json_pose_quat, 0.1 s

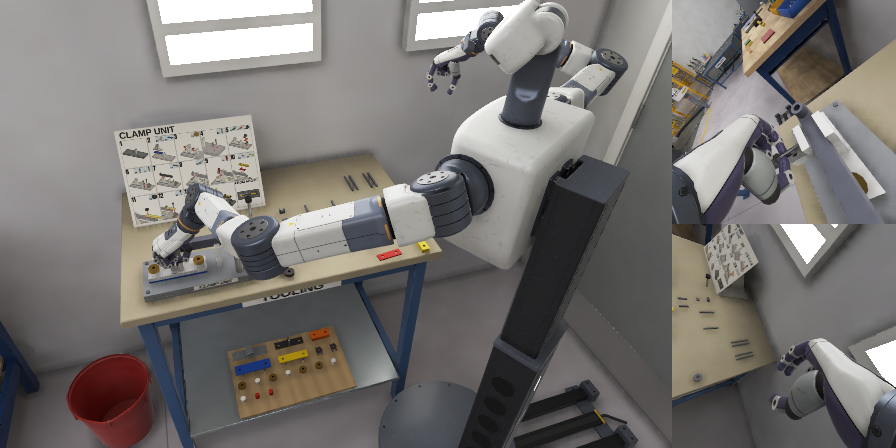R 450 -401 386, 0 -1 -100, 99 17 0, 36, tips 15 21 124, 24 72 125, 6 72 125, -10 40 66, -22 39 59. L 666 462 104, -3 2 -100, -48 -88 0, 0, tips 18 -36 105, 19 -55 109, 6 -45 63, -10 -43 56, -22 -42 50. Base. Camera -261 879 1015, 51 -58 -63, -74 -67 2
{"right": {"position": [0.450, -0.401, 0.386], "rotation": [0.003, 0.644, 0.765, -0.002], "gripper": 0.036, "thumb": [0.015, 0.021, 0.124], "index": [0.024, 0.072, 0.125], "middle": [0.006, 0.072, 0.125], "ring": [-0.010, 0.040, 0.066], "little": [-0.022, 0.039, 0.059]}, "left": {"position": [0.666, 0.462, 0.104], "rotation": [0.007, -0.969, 0.246, 0.018], "gripper": 0.000, "thumb": [0.018, -0.036, 0.105], "index": [0.019, -0.055, 0.109], "middle": [0.006, -0.045, 0.063], "ring": [-0.010, -0.043, 0.056], "little": [-0.022, -0.042, 0.050]}, "base": [0.000, 0.000, 0.000]}

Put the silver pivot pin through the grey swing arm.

{"right": {"middle": [0.007, 0.072, 0.125], "little": [-0.021, 0.039, 0.059]}, "left": {"position": [0.668, 0.461, 0.104], "thumb": [0.019, -0.040, 0.103], "index": [0.020, -0.050, 0.106], "ring": [-0.011, -0.042, 0.056]}}
